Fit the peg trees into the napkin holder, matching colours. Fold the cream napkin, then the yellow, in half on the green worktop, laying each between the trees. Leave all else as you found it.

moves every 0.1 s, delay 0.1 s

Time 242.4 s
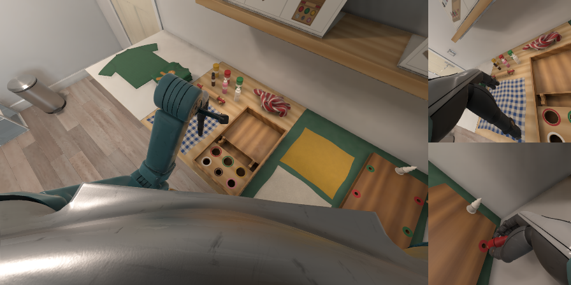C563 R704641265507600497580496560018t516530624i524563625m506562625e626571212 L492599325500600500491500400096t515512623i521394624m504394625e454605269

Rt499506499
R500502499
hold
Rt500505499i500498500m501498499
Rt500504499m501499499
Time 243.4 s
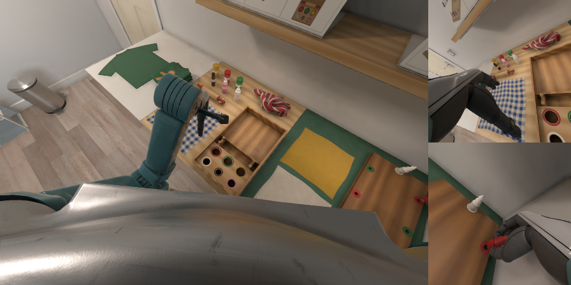C563 R704643265508600497580496560018t515530624i524564625m507563625e625573214 L492599325500600500491500400096t515512623i521394624m504394625e454605269

R500507501
R500508500
R500509500
R500508500
Rt501504499
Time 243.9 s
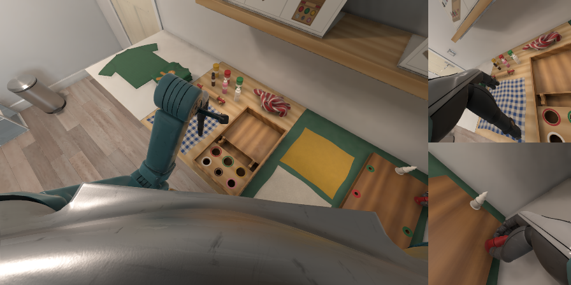C563 R704648266508600497580496560018t515530624i524564625m507563625e625575216 L492599325500600500491500400096t515512623i521394624m504394625e454605269

R500502500
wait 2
Rt501503499
Rt500501500i500499500m500499500
Rt500499500i500501500m500501500
Rt500499500i500502500m500502500
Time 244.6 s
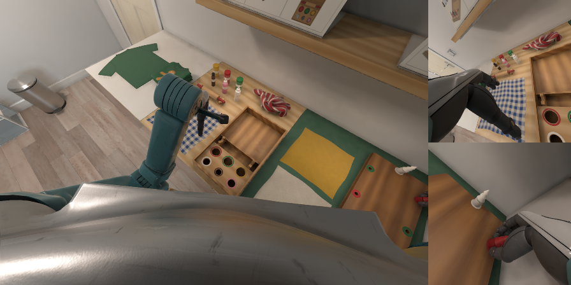C563 R704648266508600497580495560019t515529624i524564626m507563625e625575217 L492599325500600500491500400096t515512623i521394624m504394625e454605269

Rt500498500i500502500m500502500
Rt500497500i500503500m500503500
Rt500494500i500506500m500506500
Rt500490500i500510500m500511500
hold
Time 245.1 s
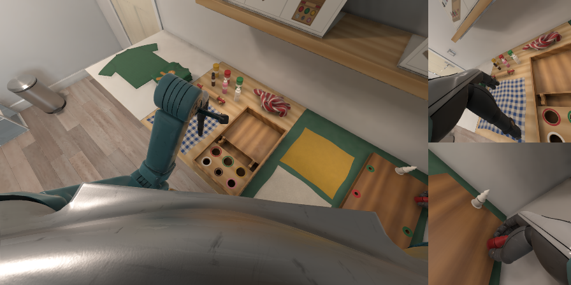C563 R704648266508600497580496560030t515524624i524569626m507569625e625575217 L492599325500600500491500400096t515512623i521394624m504394625e454605269

hold
hold
hold
R500497500
R499481499503500498500
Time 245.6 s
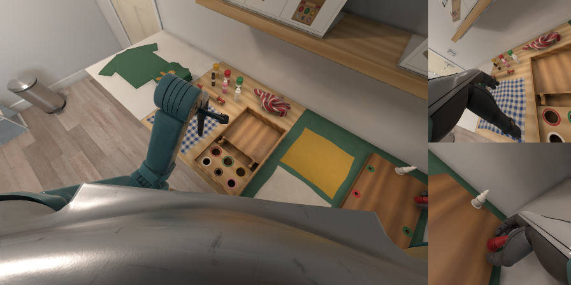C563 R704647266508600497580495559044t515517624i524576626m507576625e625575216 L492599325500600500491500400096t515512623i521394624m504394625e454605269

R499464499506500495500
R498456498507500494500
R494458497506499494500
R481471490504496496500
R467485481501492499500
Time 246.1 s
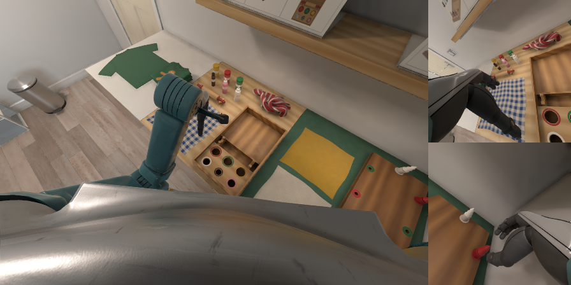C563 R700629264517598507578482560044t515517624i524576626m507576625e620570199 L492599325500600500491500400096t515512623i521394624m504394625e454605269

R458494475499490501500
R454499475498489501500e471498462
R453501475498489501500e464507467
R453501475498488502500e459514473
R453501475498488502500e456517478
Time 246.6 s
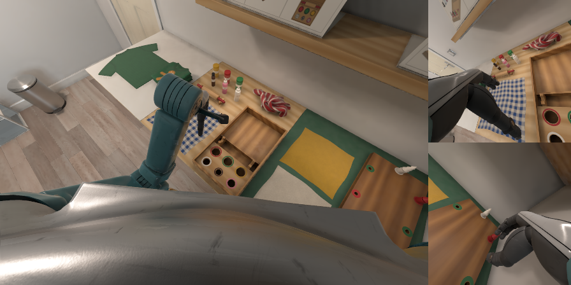C563 R674626249515599507563485576044t515517624i524576626m507576625e603572180 L492599326500600500491500400096t515512623i521394624m504394625e454605269

R453501475497489502500e453518482
R453501475497489502500e454513484
R453501475498488502500e454509486
R452502475498488502500e457500485
R452502475498488502500e460489482
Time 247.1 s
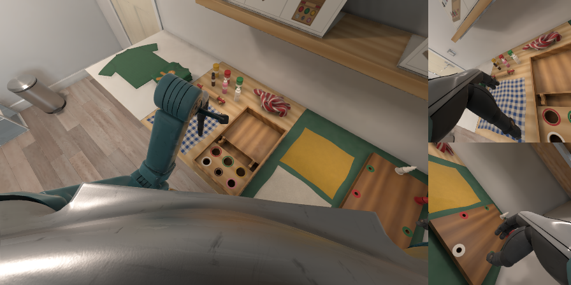C563 R652626237512599505548489587044t515517624i524576626m507576625e579577170 L492599325500600500491500400096t515512623i521394624m504394625e454605269

R452501475498488502500e462483482
R453501476498489502500e459488488
R453501476498489502500e461481488
R453502477498488502500e470466484
R459503479498489502500
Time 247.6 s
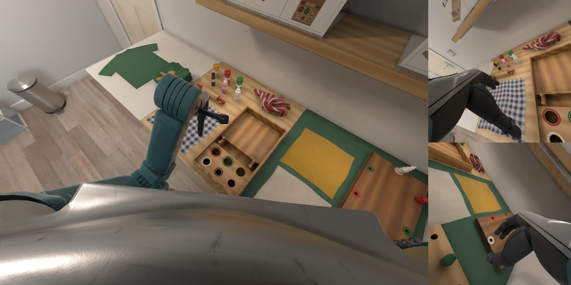C563 R627626223510599503529494596044t515517624i524576626m507576625e559566162 L492599326500600500491500400096t515512623i521394624m504394625e454605269

R468505483499492502500
R480512489500495502500
R489517494
R496514498e500502501
hold
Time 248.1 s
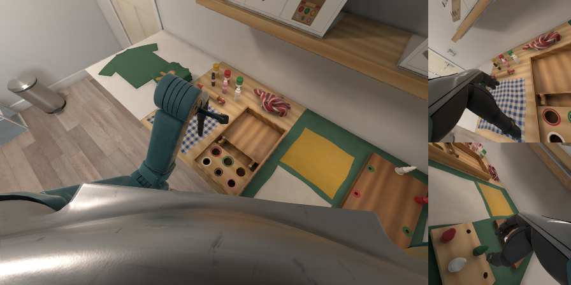C563 R617632218508600503521495598044t515517624i524576626m507576625e551563161 L492599326500600500491500400096t515512623i521394624m504394625e454605269

R500502500
hold
R500500500
hold
R500502500t500503500i500496500m499498500
R500515500t500505500i500494500m499495500e505502500
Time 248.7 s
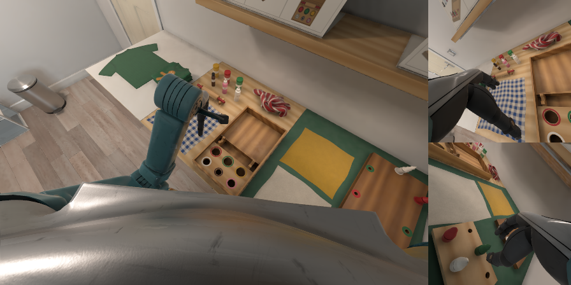C563 R617632218507600503521496598043t515518624i524575626m507576625e551563161 L492599326500600500491500400096t515512623i521394624m504394625e454605269

R500528500t500505500i500494500e511502499
R500528500t500504500i500496500m500496500e513503500
R500522500t500501500m501500500e511502500
R500519500t501505499i499497499m500498499e511500499
R500518500t501500500i500499500m500500501e511500499
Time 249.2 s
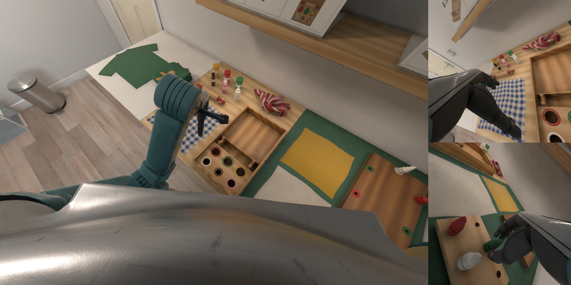C562 R617646218507600503521495598029t515525624i524568625m506570625e557564161 L492599325500600500491500400096t515512623i521394624m504394625e454605269

R500511500t500503500i500498500m500498500e506501500
Rt500500501i500501500e502500500
Rt500502500i500499500
Rt500499500i500501500m500499500
Rt500503500i500498500m500498500
Rt500505500i500495500m500496500
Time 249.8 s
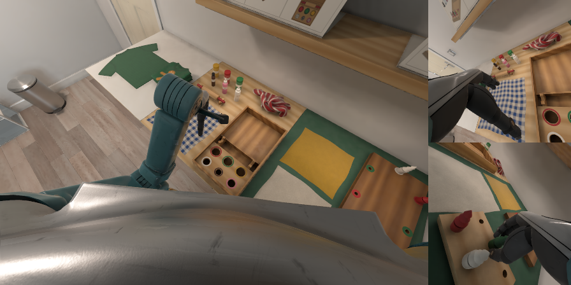C563 R617648218507600503521496598027t515526624i524567625m506568625e559564161 L492599325500600500491500400096t515512623i521394624m504394625e454605269

Rm500496500
Rt500505500i500495500m500496500
Rt500499500i500499500m500496500
Rt500501499i500498499m500501500
Rt500505499i499497499m500500499
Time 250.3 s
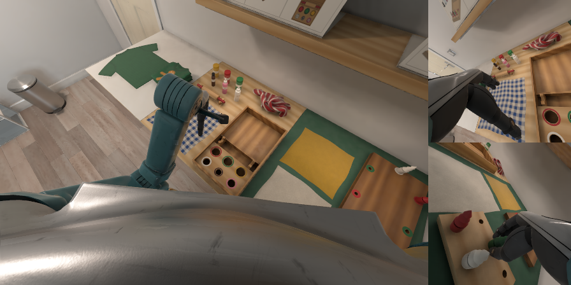C563 R617648218507600503521496598020t515529624i524563625m506564625e559564161 L492599325500600500491500400096t515512623i521394624m504394625e454605269

Rt500507498m500499499
R500499500
R500494500t501505499i500496499e498499500
R501487500e493499500
R502476503e490497499
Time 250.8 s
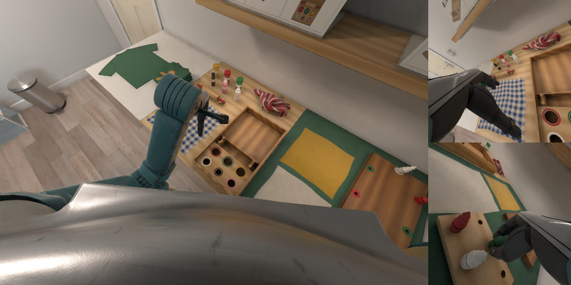C563 R617645218507600503521496598018t515530624i524563625m506564625e558564161 L492599326500600500491500400096t515512623i521394624m504394625e454605269

R506469508e494499500
R515477522500499500500e510509503
R525490537500498500500e526527511
R531497545500497500500e538532516
R533500546e544527518
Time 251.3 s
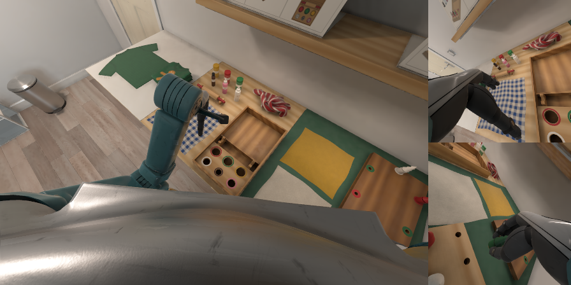C563 R626636232507600503519496598018t515530624i524563625m506564625e566572165 L492599325500600500491500400096t515512623i521394624m504394625e454605269

R532501546500498499500
R531501545500497499500t501506499i499496499m500498500
R532501545500497500500
R532501546500498500500
R531501546500498500500m500497499
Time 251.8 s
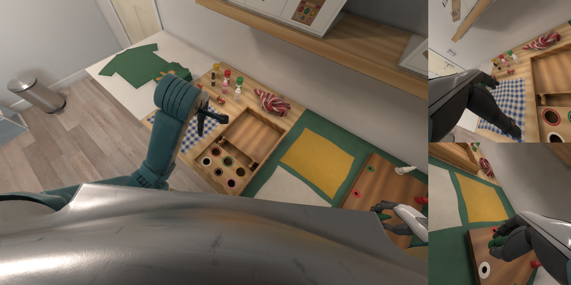C563 R644637256507600503514496599018t515531624i524563625m506564625e592581179 L492599325500600500491500400096t515512623i521394624m504394625e454605269

R531501545500498499500
R532501545500498499500
R532501546501498500500
R531501546501498500500
R531501545500498499500
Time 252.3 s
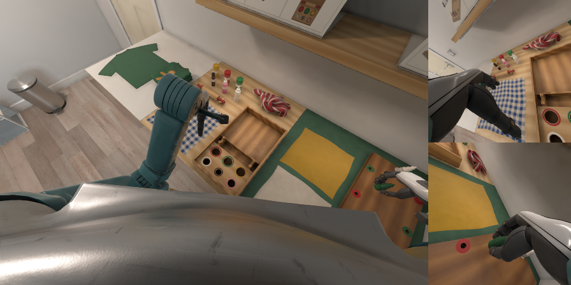C563 R660637281507600504511496599018t515530624i524563625m507563625e612583201 L492599325500600500491500400096t515512623i521394624m504394625e454605269

R529501542500497499500
R526503537
R518509525
R510513513
R503510505
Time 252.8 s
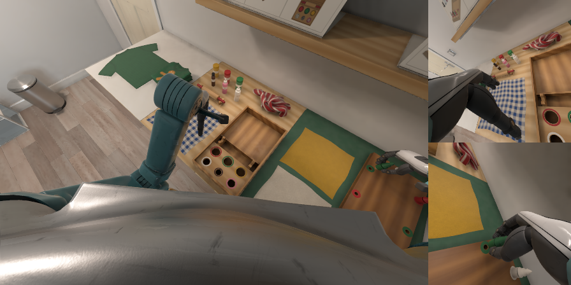C563 R672641298507600504508496600018t515530624i524562625m507563625e621581221 L492599325500600500491500400096t515512623i521394624m504394625e454605269

R500505502t502504499i499497499m500499499
R500503500
hold
hold
R500499500500499500500
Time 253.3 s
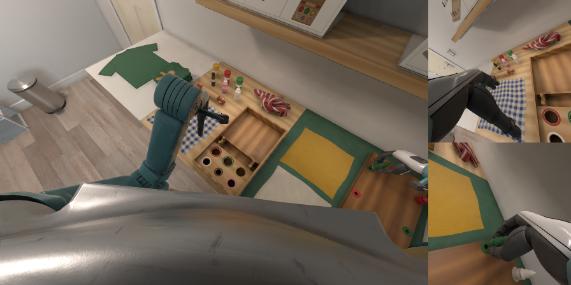C563 R672642298507600504508496600018t516530625i524563625m507563624e621582222 L492599325500600500491500400096t515512623i521394624m504394625e454605269

hold
R500500500500500500500
Rt500505499
R499502500
R499504501499500501500
R499506501
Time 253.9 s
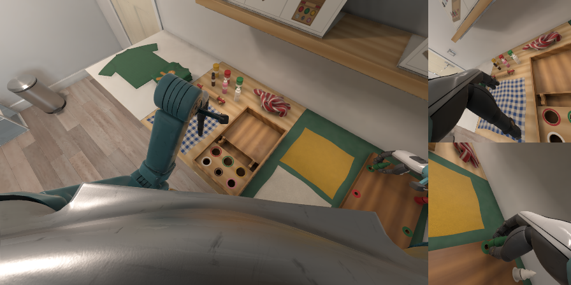C563 R672644298506600503507497600018t516530625i524563625m507563624e621582223 L492599325500600500491500400096t515512623i521394624m504394625e454605269

R500506501499500501500t500506499m500498500
R500507500
R500507500t500506498
R500508500
R500508500
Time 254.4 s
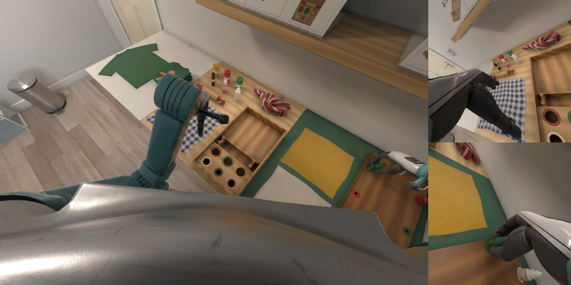C563 R672647298506600502507497600018t515531624i524563625m507564625e620583225 L492599325500600500491500400096t515512623i521394624m504394625e454605269

Rt501504499
hold
Rm500499499
hold
Rt500503500i500498500
Rt500501500i500499500m500499500
Rt500499500i500501500m500500501
R500501500m500501501
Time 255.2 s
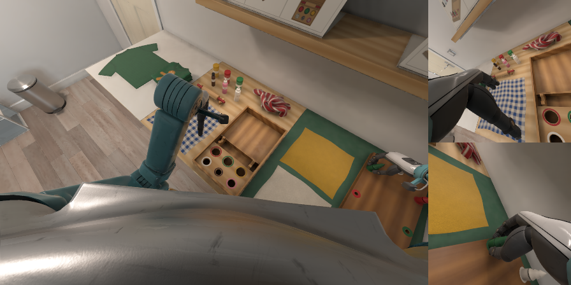C563 R672648298506600502507497600019t515530625i524563626m507564625e620583226 L492599325500600500491500400096t515512623i521394624m504394625e454605269

Rt500498500i500502500m500502500
Rt500498500i500503500m500503500
Rt500494500i500507500m500506500
Rt500490500i500511500m500511500
Rm500509500
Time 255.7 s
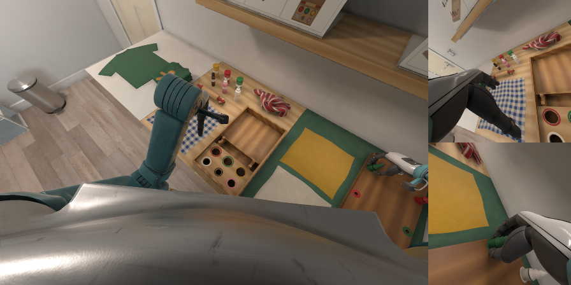C563 R672648298506600502507497600034t515523625i524571626m507571625e620584226 L492599325500600500491500400096t515512623i521394624m504394625e454605269

hold
hold
Rt500499500
R500497500501500500500
R499481499504500497500
R499463499507500494500
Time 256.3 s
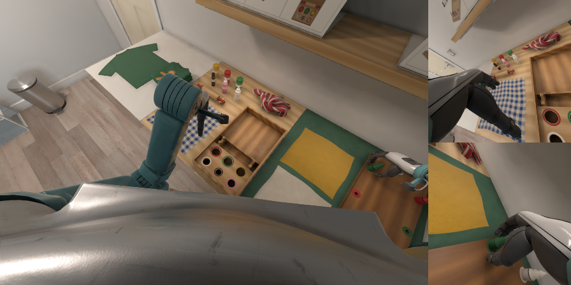C563 R672647298506600504507496600044t515518625i524576626m507576625e620583223 L492599325500600500491500400096t515512623i521394624m504394625e454605269

R498455497509500492500
R496457493508500492500
R488472479505501496500
R481486463502503500500
R477496454499504501500
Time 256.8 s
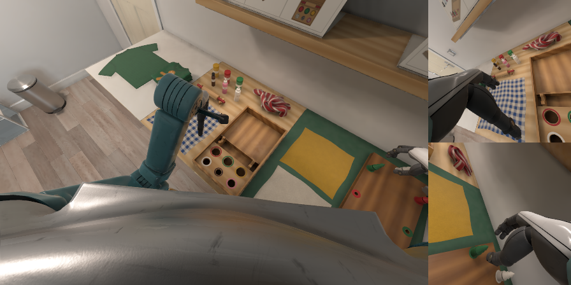C563 R667627290517597515508483598044t515518625i524576626m507576625e614582204 L492599325500600500491500400096t515512623i521394624m504394625e454605269

R476499452498504502500
R475500452498504502500
R475500452498503502500
R475500453499503502500
R476500453499504502500
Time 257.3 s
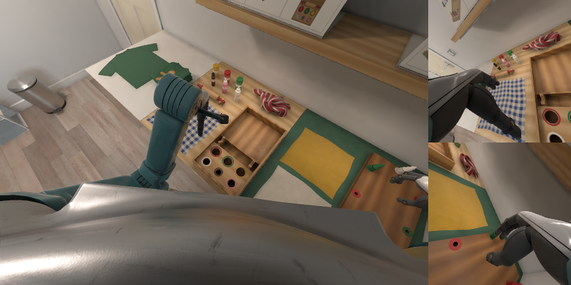C563 R654627264516598512515486598044t515518625i524576626m507576625e597581182 L492599326500600500491500400096t515512623i521394624m504394625e454605269

R476500453498504502500e461493472
R475500453498503502500e459493476
R475500452498503503500e455499483
R476500452498504503500e454497485
R476501453498504502500
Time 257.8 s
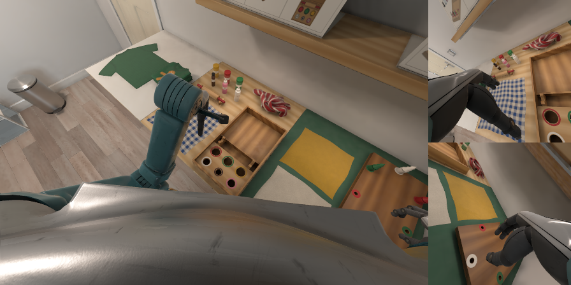C562 R642626240513599508522489597044t515518625i524576626m507576625e574579170 L492599326500600500491500400096t515512623i521394624m504394625e454605269

R476500453498503502500
R475500453499503502500e465470481
R475500453499504502500e471458479
R476500452498504502500e471463485
R477500453498504502500e467481496
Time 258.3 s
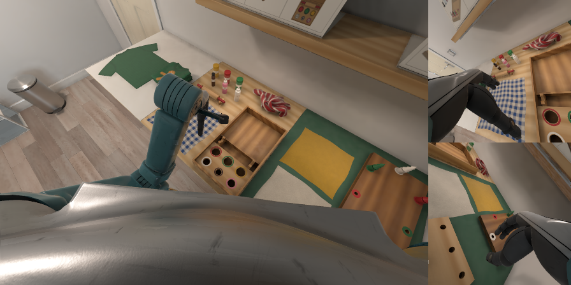C563 R629626215511599504529493595044t515518625i524576626m507576625e555563161 L492599326500600500491500400096t515512623i521394624m504394625e454605269

R478501458498504502500e468494503
R481504464498503502500e475497504
R488511476e487500503
R494517487e497501501
R498514496e502501500
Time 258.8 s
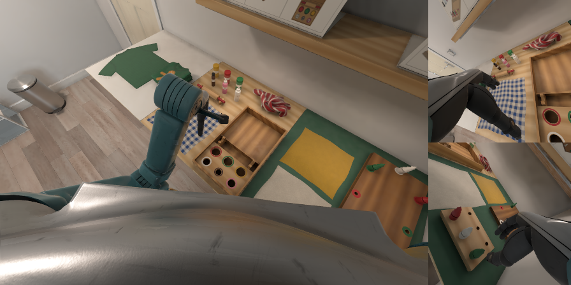C562 R619630196508600502534496594044t515518625i524576626m507576625e544561162 L492599326500600500491500400096t515512623i521394624m504394625e454605269

R500506499e502499499
R500502500
hold
hold
R501515500t500503500i500496500m500497500e504503500
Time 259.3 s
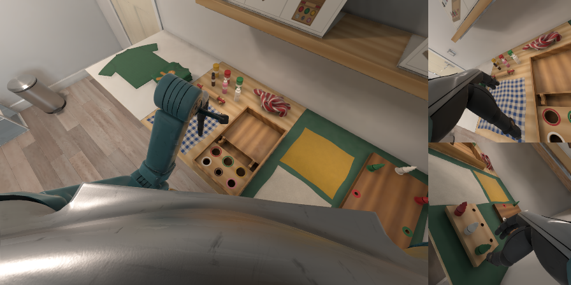C563 R619633195508600501534496594044t515518625i524576626m507576625e544561162 L492599325500600500491500400096t515512623i521394624m504394625e454605269

R501529501t500506500i500494500m500495500e511504499
R500530501i500494500m500495500e512504499
R500523500t500505500i500496500m500495500e511503499
R500519500t500504499i499497499m500498499e509502499
R500517500t500501500i500499500m500498500e511502499
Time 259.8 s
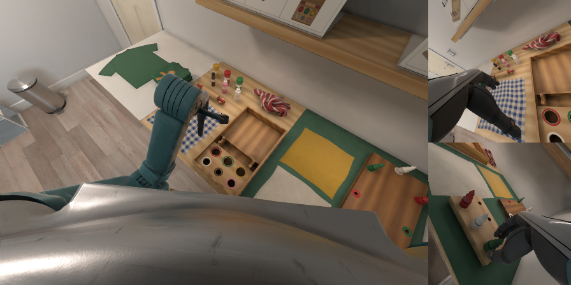C563 R620645196508600501534496594030t515525624i524569625m507570625e550563162 L492599325500600500491500400096t515512623i521394624m504394625e454605269

R500511500t500502500i500498500e506500499
Rt500505499i500497500m500497500
Rt499500500i500501500m500499500
Rt500498500i500502500
Ri500502500m500501500
Rt500502500i500497500m500497500
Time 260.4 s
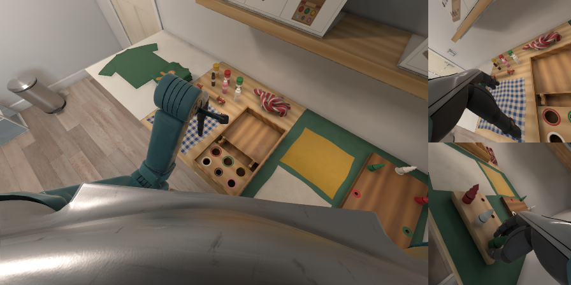C563 R620648196508600501534496594028t515526624i524568625m507568625e552563161 L492599325500600500491500400096t515512623i521394624m504394625e454605269

Rt500504500i500495500m500495500
Rt500504500i500495500
Rt500504500i500495500m500495500
Rt500504500i500496500
Rt500502499i500499499m500499499
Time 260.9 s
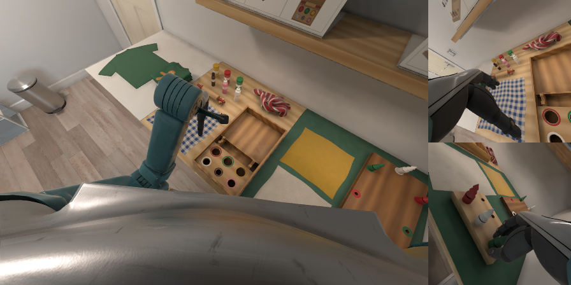C563 R620648196508600501534496594019t515529624i524563626m507562625e552563161 L492599325500600500491500400096t515512623i521394624m504394625e454605269

Rt501506499i499498499m500499499
Rt501506498
R500499500t501506498i499496499m500497499
R500494500
R500487500t500505499e494497500
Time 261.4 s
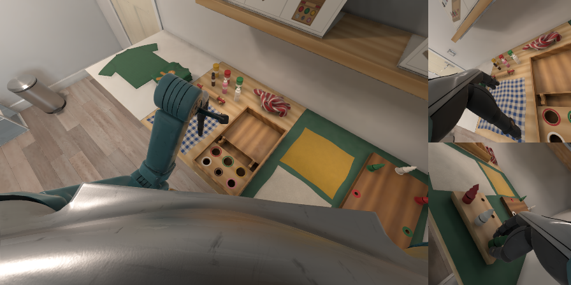C563 R620647196508600501534496594018t515530624i524563625m507562625e551563161 L492599325500600500491500400096t515512623i521394624m504394625e454605269

R503476502e490498501
R508469506500501500500e493499501
R521477515500505500500
R533490525500509500500
R541498532501511500500
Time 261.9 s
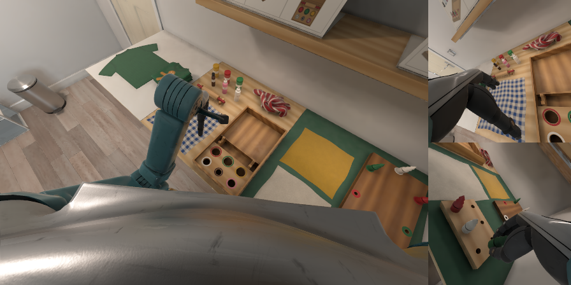C563 R628637202508600501540496591018t515530624i524563625m507562625e554563161 L492599326500600500491500400096t515512623i521394624m504394625e454605269

R544500534501511500500e533525509
R545501534500511500500e530538518
R544501533500511500500e533534520
R544501533500511500500e537524519
R545501533500511499500
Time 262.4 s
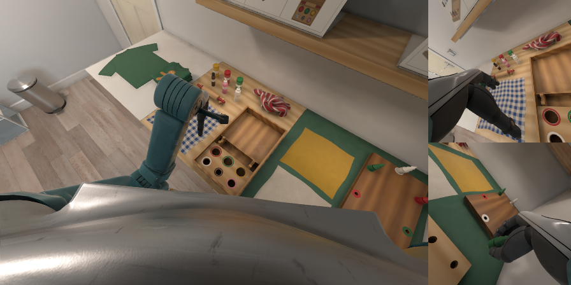C563 R649637218507600500556496583018t515530624i524563625m507562625e573577169 L492599325500600500491500400096t515512623i521394624m504394625e454605269

R545502534500511499500
R543502533500511500500
R539502530500511500500
R534504526500510499500
R524509518500506499500
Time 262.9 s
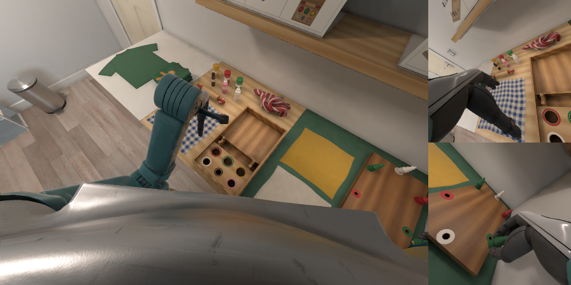C563 R672638235507600498571496570018t515530624i524563625m507562625e592585183 L492599326500600500491500400096t515512623i521394624m504394625e454605269

R513514510
R505511504
R501505501
hold
hold
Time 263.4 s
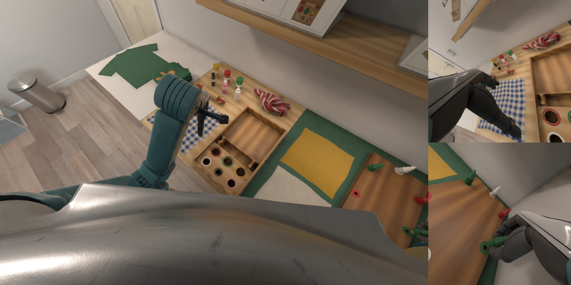C563 R677642239508600498574495567018t515530624i524563625m507562625e595587187 L492599326500600500491500400096t515512623i521394624m504394625e454605269

hold
R499503500
R499505500
R499506500
R500506500
R500507500
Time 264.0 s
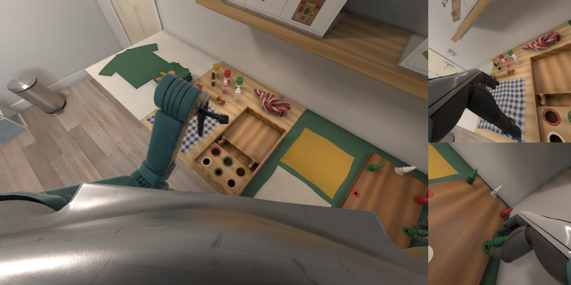C563 R677645239508600498574495567018t515530624i524563625m507562625e595588187 L492599326500600500491500400096t515512623i521394624m504394625e454605269

R500508500
R500509500
R500508500
R500505500
hold
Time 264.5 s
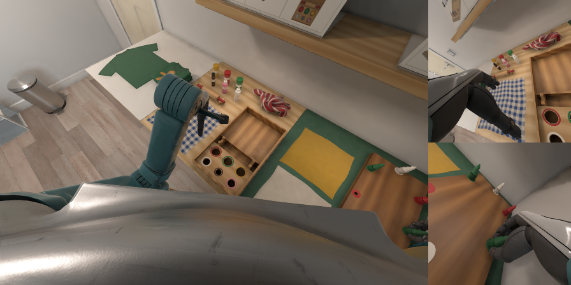C563 R677649239508600498574495567018t515530624i524563625m507562625e595589189 L492599326500600500491500400096t515512623i521394624m504394625e454605269

hold
Rt500503500i500498500m500499500
Rt501500500i500499500m500499500
Rt500499500i500501500m500501500
Rt500498500i500502500m500502500
R500500500t500498500i500503500m500503500
Rt500497500i500503500m500503500
